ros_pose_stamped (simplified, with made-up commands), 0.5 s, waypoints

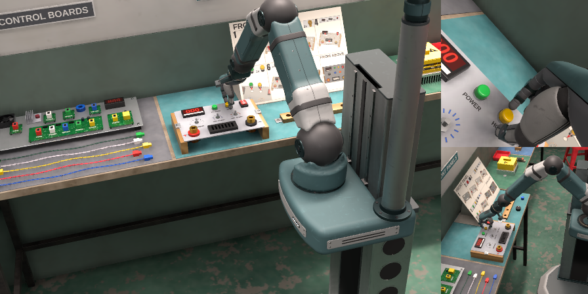R 151 -606 69, 0 -2 -100, 12 -99 2, 14, tips 15 26 124, 15 68 125, 7 43 71. Base. Camera 537 1176 1117, -16 -81 -56, -97 23 -6
pose: {position: {x: 0.1508, y: -0.6057, z: 0.0688}, orientation: {x: 0.998, y: 0.062, z: 0.001, w: 0.011}}
gripper: {position: 0.0143}
thumb: {thumb_x: 0.0154, thumb_y: 0.0261, thumb_z: 0.1242}
index: {index_x: 0.0154, index_y: 0.0675, index_z: 0.1248}
middle: {middle_x: 0.0067, middle_y: 0.0433, middle_z: 0.0712}
base: {forward: 0.0000, left: 0.0000, turn_left: 0.000}

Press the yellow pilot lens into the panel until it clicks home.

pose: {position: {x: 0.1508, y: -0.6054, z: 0.0848}, orientation: {x: 0.998, y: 0.062, z: 0.002, w: -0.001}}
gripper: {position: 0.0066}
thumb: {thumb_x: 0.0154, thumb_y: 0.0311, thumb_z: 0.1242}
index: {index_x: 0.0154, index_y: 0.0626, index_z: 0.1249}
middle: {middle_x: 0.0066, middle_y: 0.0433, middle_z: 0.0734}
